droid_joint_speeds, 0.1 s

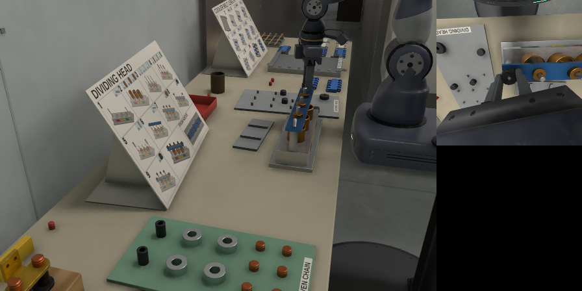R joints -1 7 122 0 51 167, 321 8 131, 1 0 -100, -25 97 0, 29. Torso joints 548. Base. Camera 229 1251 551, 25 -85 -46, -96 -28 -1

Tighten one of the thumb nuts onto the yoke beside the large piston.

[0.00, 0.00, 0.00, 0.00, 0.00, 0.00, 0.81, 0.000, 0.000, 0.000, 0.00]
